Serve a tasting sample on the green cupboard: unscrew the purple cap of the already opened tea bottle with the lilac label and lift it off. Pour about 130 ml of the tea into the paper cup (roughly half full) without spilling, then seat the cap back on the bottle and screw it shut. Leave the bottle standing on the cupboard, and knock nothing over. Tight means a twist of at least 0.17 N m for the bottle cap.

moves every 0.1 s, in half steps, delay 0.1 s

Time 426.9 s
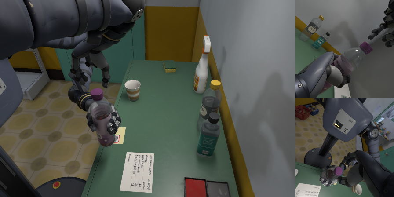C540 R464575359500600500405500532048t515516624i524578625m506579625r490540566l479539560e444517292 L464611351510501400401505490030t515475623i521430624m504432623r488429622l473425609e427598472

R500502500m500499500
R500514500
R499526497502500501500
R500530496
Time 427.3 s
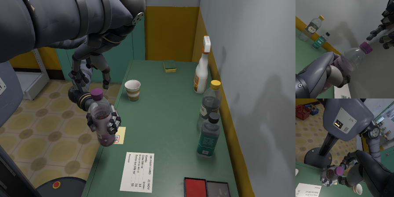C540 R464577359500600500405500532048t515515624i524578625m506578625r490540566l479539560e445518291 L464611351510501400401505490030t515475623i521430624m504432623r488429622l473425609e427598472

R499530497
R498526499t500509499i500495499m500496499r500500499l500500499
R499518502t500504500i500496500m500496500r499500500l501500500e501502503
R500508500t500511500i500488500m500488500
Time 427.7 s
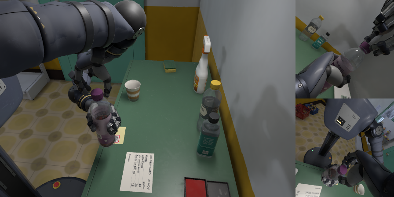C540 R464584358500600501405499532039t515521624i524575625m506575625r490540566l479539559e446521291 L464611351510501400401505490030t515475623i521430624m504432623r488429622l473425609e427598472

R498502499500498500500t500509501i500489501m500489501
Rt500510500i500488500m500488500
Rt500500499i500499499m500499499r501500500
Rt501517495i499493497m500493496r501500498l500500499 Lt501483496i500508499
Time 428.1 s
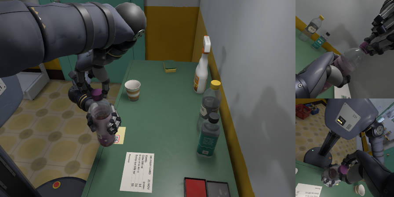C540 R464584358500600501405499531026t515525625i524566626m506566627r490540566l479539560e446521291 L464611351510501400401505490030t515475623i521430624m504432623r488429622l473425609e427598472

Rt503532488i498487495m500486493r500500497l500500497
Rt504539483i497481493m499481491r500500497 L499500502500500500500
Rr500500497l501500497
Ri497480493m499480491r500500497 L500500500
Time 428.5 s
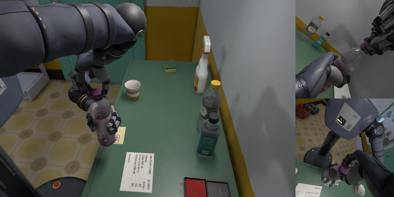C540 R464584358500600501405499531023t514528624i524566625m505567625r490540563l479539556e446521291 L464611351510501400401505490029t515475623i521430624m504432623r488429622l473425609e426598472

Rr500500497l501501498
Rt506537483r500500497l500500498
hold
Rr500501497l500500498
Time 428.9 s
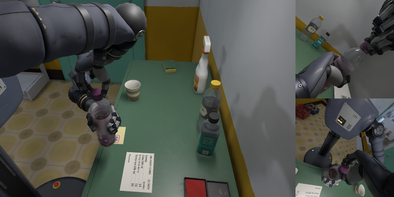C540 R464584358500600501405499531023t515528624i524565625m505566625r490540560l479539554e446521291 L464611351510501400401505490029t515475623i521430624m504432623r488429622l473424609e427598472

hold
hold
R498496499500478500500r499501499l500501499
R498496499500456500500
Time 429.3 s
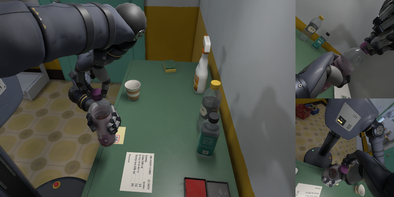C540 R464584358500600501403499524023t516528624i524565625m505566625r490541557l479540552e447521292 L464611351510501400401506490029t516475623i521430624m504432623r488429622l473424609e427598472

R499498502500448500500
R500498500500446500500t501537483m501482492r500501499l500501499e513526530 L499500502
R499498497499446497500e518538522
R498498496499444497500t495537483i497479492m501485493r500502499l500501499e519544523
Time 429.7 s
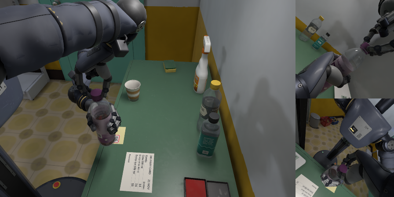C540 R464584358500600501401500485022t525528624i524566625m505563624r490542556l478541551e450527299 L464611351510501401401506490029t516475623i521429624m504432623r488429622l473425609e427598472

R499498497498426499500t492538483
R499498502498406499500e491490552
R497498505499398497500t491538483e474454554
R495498504499396497500e470448541
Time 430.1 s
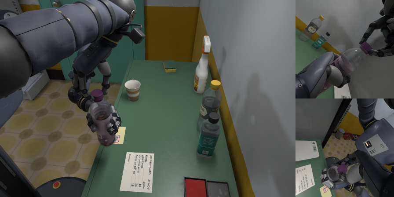C540 R464584358500600501431501428023t517528624i524566625m506566625r490543556l478542551e449526308 L464611351510501401401505490029t516475623i521429624m504432623r488429622l473425609e427598472

R497498501498394499500t498537483m499481491
R497498498500396500500e487474499
R498498499503396499500t503536484i497480493m499479491
R498498499501396498500 Lt502483497l499505500
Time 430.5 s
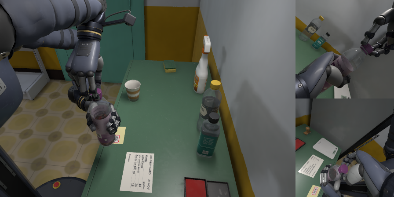C540 R464584358500600501503501400023t513528624i524565625m506567626r490543556l478542551e445520309 L464611351510501401401506490030t515475623i521430624m504432623r488429622l473425609e426598472

R496498500501396498500
R496498500500396500500e494482446
R498498499500396500500e488474436
R498498499503396499500
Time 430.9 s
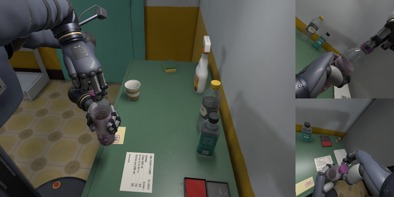C540 R464583358500600500573500431023t513528624i525565625m506567626r490543556l478542551e444516298 L464611351510501401401506490030t516476623i521430624m504432623r488429622l473425609e427598472

R497500498503394499500t505536484m499478490 Ll500505500
R497500498502402501500e503528405
R497498498500440500500
R498498499503478499500
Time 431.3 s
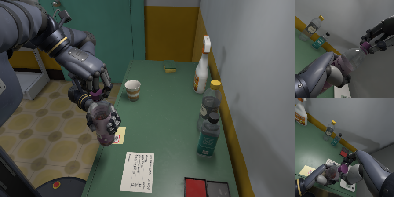C540 R464583358500600500599500489023t514528624i524565625m504567626r490543556l478542551e444519281 L464611350510501400401506490030t516476623i521430624m504432623r488429622l473426609e426598472

hold
hold
Rt503528490i497484495m501484493
R498500499499502502500t501510498i499495499m501494498
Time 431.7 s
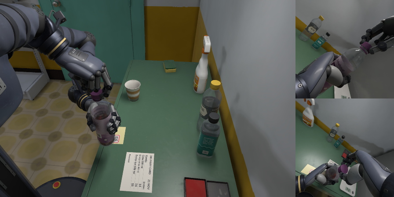C540 R464583358500600501600500491023t514528624i524566625m504567626r490543556l478542551e444520280 L464611351510501400401506490030t516476623i521430624m504432623r488429622l473426609e426598472

Rt500499500i500501500m500501500
Rt500499500i501502500m499502500
R497498501500502500500t500498500i500503500m499503500
Rt500496500i500503500m500503500
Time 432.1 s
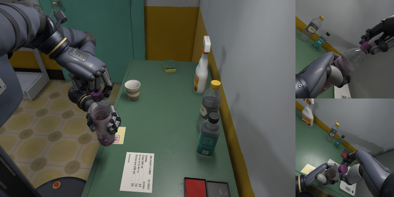C540 R463583358500600500599500490029t514526624i524569626m503570626r490543556l478542551e444520281 L464611351510501400401506490030t516476623i521430624m504432623r488429622l473426609e426598472

Rt500491500i499509499m501509499r500498504l501498504
R499500497500508500500t500493500i500507499m502507499l500499503
R500500500500542500500i500504500m502503499r500498507l501498506
R501500503500578500500r500500504l500499503
